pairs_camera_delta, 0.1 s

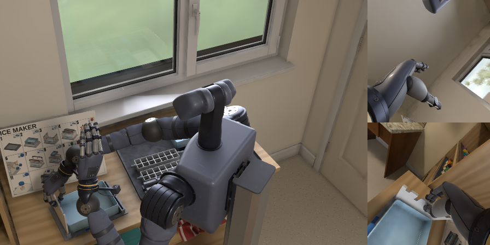R -501 314 1792, -6 76 65, -83 32 -45, 1, tips 16 39 124, 24 55 125, 6 55 125, -10 43 56, -22 42 51. L -302 38 1418, -35 -88 31, -52 46 72, 96, tips 15 12 123, 21 -106 124, 4 -106 125, -13 -107 122, -28 -104 102. Base. Camera 1532, 3 -77 -64

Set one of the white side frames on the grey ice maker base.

R: position x=-1 y=+2 z=+4 rotation rx=-0.8 ry=+0.3 rz=-0.4 grip=-1 thumb thumb_x=+2 thumb_y=+15 thumb_z=-5 index index_x=-2 index_y=-7 index_z=-3 middle middle_x=-1 middle_y=-8 middle_z=-4 ring ring_x=+0 ring_y=-1 ring_z=+0 little little_x=+1 little_y=-1 little_z=+1 | L: position x=+0 y=+0 z=+0
